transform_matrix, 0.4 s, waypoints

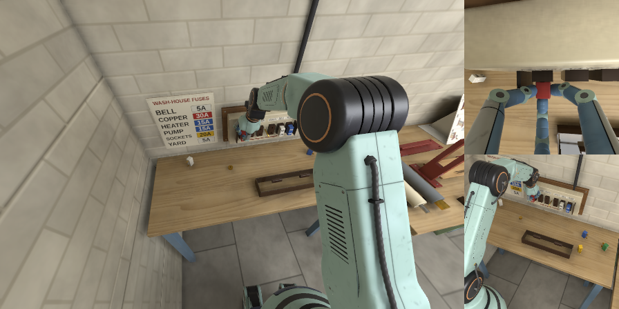R 645 128 1010, 36 17 -92, -35 -88 -30, 14, tips 0 -15 145, 16 12 146, -8 6 142. Base. Head -3 48. Camera 50 207 1535, 67 -3 -75, -4 -100 0
matrix: 0.866 -0.352 0.355 0.645 -0.432 -0.885 0.175 0.128 0.253 -0.305 -0.918 1.010; gripper: 0.014; thumb: 0.000 -0.015 0.145; index: 0.016 0.012 0.146; middle: -0.008 0.006 0.142
base: 0.000 0.000 0.000
head: -0.044 0.842

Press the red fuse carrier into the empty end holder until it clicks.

matrix: 0.869 -0.366 0.334 0.642 -0.439 -0.881 0.176 0.126 0.230 -0.299 -0.926 1.010; gripper: 0.003; thumb: 0.000 -0.001 0.137; index: -0.003 -0.001 0.134; middle: 0.007 -0.004 0.132
